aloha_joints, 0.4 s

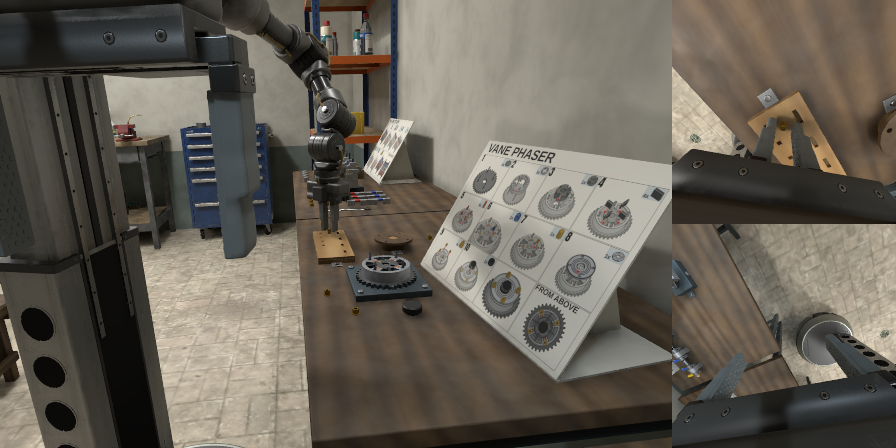R joints 121 73 -133 130 -75 -1 -131, 349 -451 296, 0 0 -100, -100 -9 0, 110. L joints 46 69 -102 112 -42 -31 2, 263 434 37, 0 0 -100, 88 -47 0, 22. Torso joints 888. Base. Camera 493 -627 352, -19 94 -27, 98 19 -3
[0.803, 1.206, -1.783, 1.956, -0.729, -0.549, 0.042, 0.20, 2.113, 1.272, -2.313, 2.270, -1.306, -0.018, -2.293, 1.00, 0.888, 0.000, 0.000, 0.000]

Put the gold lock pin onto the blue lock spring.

[0.803, 1.204, -1.783, 1.956, -0.732, -0.554, 0.045, 0.19, 2.113, 1.273, -2.313, 2.270, -1.306, -0.019, -2.293, 1.00, 0.888, 0.000, 0.000, -0.001]
